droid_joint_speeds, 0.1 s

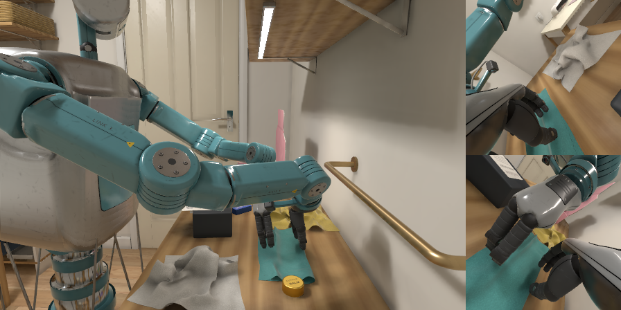R joints 69 8 -56 48 81 -64 -70, 608 -23 38, 14 4 -99, -1 100 4, 35, tips 15 22 124, 21 71 125, 4 72 125. L joints 63 16 -66 79 72 -58 -43, 520 -23 37, 14 -3 -99, -1 100 -3, 35, tips 15 -22 124, 21 -72 126, 4 -72 125. Torso joints 261. Base. Camera 480 -686 378, -6 98 -19, 100 6 0

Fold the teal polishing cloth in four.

[-0.06, -0.04, 0.00, -0.07, -0.01, 0.06, -0.07, 0.63, 0.000, 0.000, 0.000, 0.000, 0.000, 0.000, 0.000, 0.000, 0.000, -0.03, -0.01, -0.08, -0.07, 0.02, 0.11, -0.05, 0.63, 0.000, 0.000, 0.000, 0.000, 0.000, 0.000, 0.000, 0.000, 0.000, 0.001, 0.000, 0.000, 0.00]
